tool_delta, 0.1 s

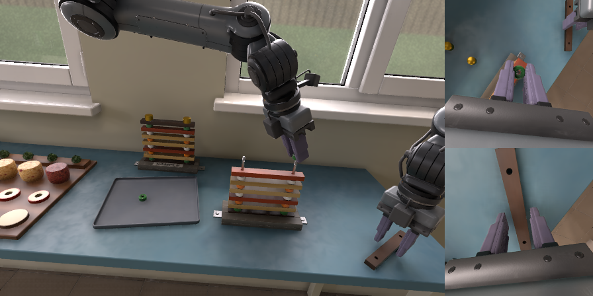R 410 401 372, 0 100 0, 54 0 -84, 36. L 184 229 458, 45 87 17, 39 -2 -92, 19. Base. Camera 429, 3 45 89, 100 -6 0

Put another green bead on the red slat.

R500500500 L497500503500501500481 B500500500
